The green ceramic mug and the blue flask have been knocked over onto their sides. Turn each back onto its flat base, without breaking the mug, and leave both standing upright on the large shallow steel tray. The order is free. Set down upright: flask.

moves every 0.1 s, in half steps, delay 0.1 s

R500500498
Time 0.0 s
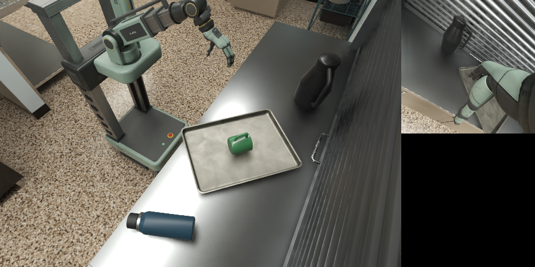C555 R519659464500600500585500447096t515488623i521606624m504606625r487607622e474620485

R507504487498504502500
R516510469495508505500
R532522441491516513500
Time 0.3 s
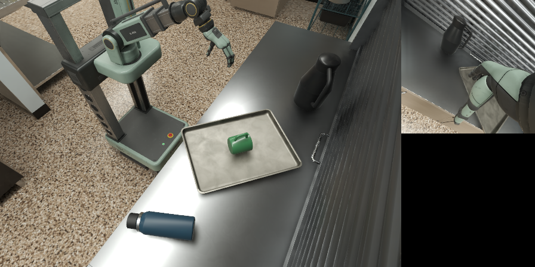C555 R519659464500600500585500447096t515488623i521606624m504606625r487607622e474620485

R546532413488524518500
R556542393486530522500
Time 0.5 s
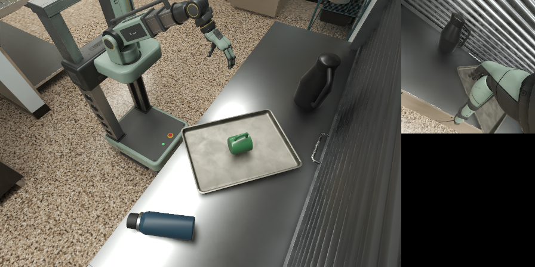C555 R521660461498600498583501445096t515488623i521606624m504606625r487607622e477621484

R562546382483534523500
R565548378481534525500
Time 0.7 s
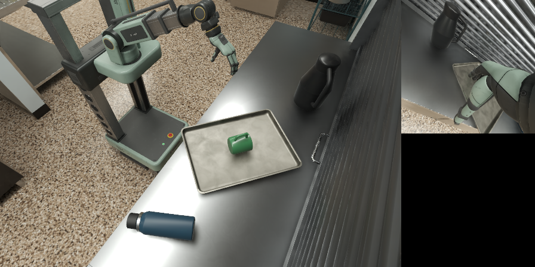C555 R524663454492600495579503439096t515488623i521606624m504606625r487607622e484622480

R565548376481536525500
R565548376479536524500
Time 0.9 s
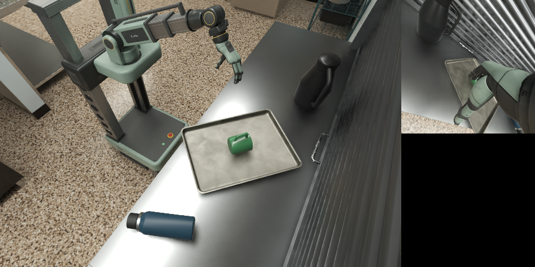C555 R529667445486599492573505432096t515488623i521606624m504606625r487607622e492624475

R565550376479536524500
R565550374479534524500
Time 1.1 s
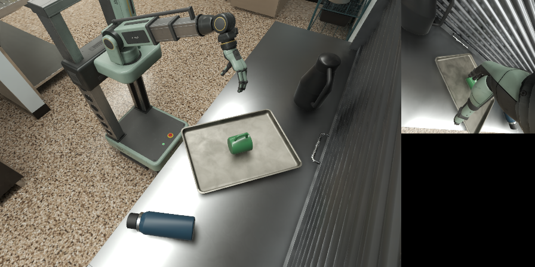C555 R533670435479597489566506425096t515488623i521606624m504606625r487607622e502626470

R567550375480534527500
R565550374480534527500
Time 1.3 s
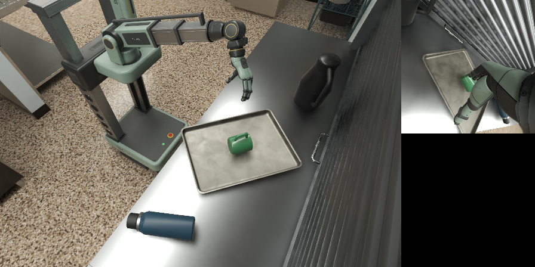C555 R538674426471595486559506419096t515488623i521606624m504606625r487607622e512630464

R565550374481536525500
R563548376481534525500
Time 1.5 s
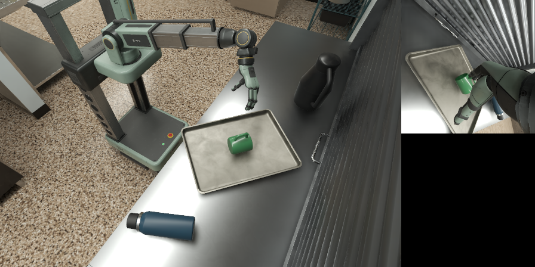C555 R543678417464592485551506414096t515488623i521606624m504606625r487607622e522633458

R562548380481534523500
R554546392484528521500
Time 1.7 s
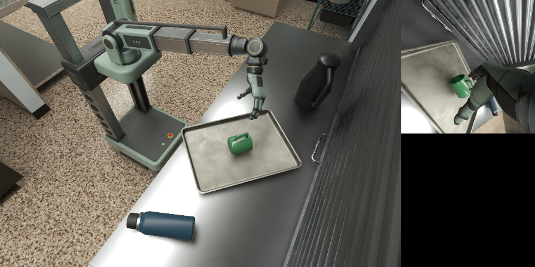C555 R547681408457589484542505409096t515488623i521606624m504606625r487607622e533638451

R540544410486524518500
R523536433489516512500
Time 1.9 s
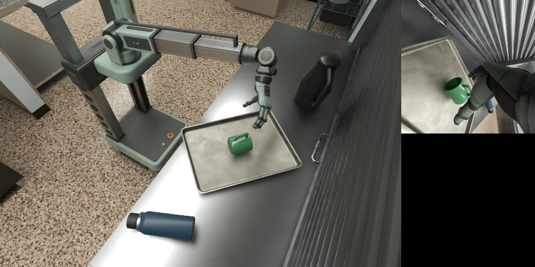C555 R551685399450585484534503406096t515488623i521606624m504606625r487607622e542642443

R510528457492512509500
R505516476
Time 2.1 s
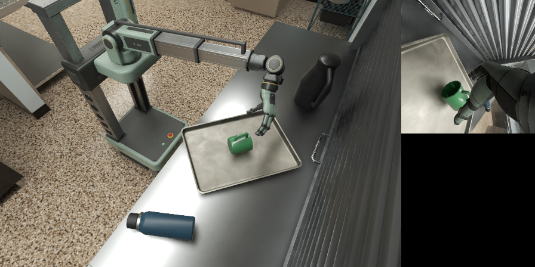C555 R554688393446583485529501404096t515488623i521606624m504606625r487607622e548646438

R502508488
hold
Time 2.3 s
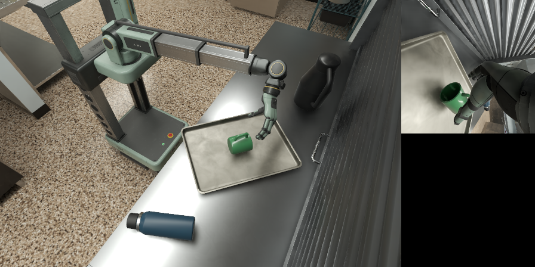C555 R554690391444581485527500404096t515488623i521606624m504606625r487607622e551648436

hold
hold
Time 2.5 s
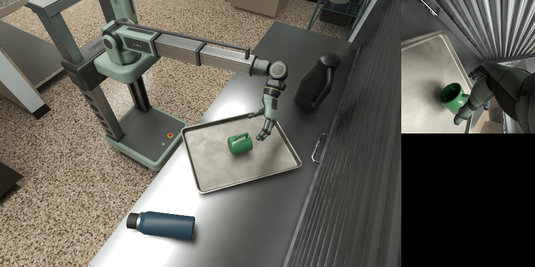C555 R554690390444581485526500403096t515488623i521606624m504606625r487607622e551649436

R498502498
R491512492
R485528485
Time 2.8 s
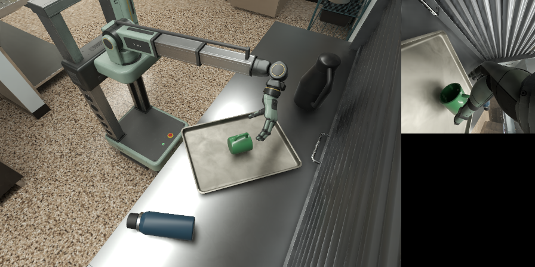C555 R554690390444581484526500404096t515488623i521606624m504606625r487607622e551649436

R474548477
R465564473
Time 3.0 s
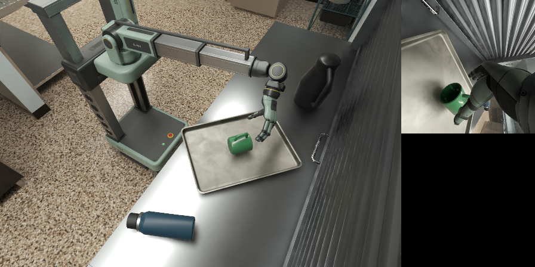C555 R554691389444581484526500404096t515488623i521606624m504606625r487607622e550650435

R456574473
R451576478
